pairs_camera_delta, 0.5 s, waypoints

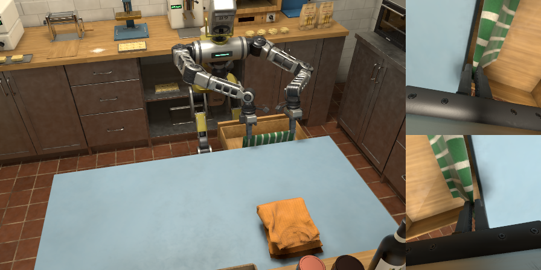R 228 4 1716, 7 91 41, 17 39 -90, 7. L 448 -24 1744, 7 91 41, -18 -39 90, 8. Base. Camera 1932, -2 -79 -62

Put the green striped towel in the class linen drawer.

R: position x=+4 y=+31 z=+26 rotation rx=-0.4 ry=+0.2 rz=-0.3 grip=-2 | L: position x=+4 y=+30 z=+26 rotation rx=-0.5 ry=-0.1 rz=+0.2 grip=-3 | base forward=+0 left=+0 turn_left=+0.0
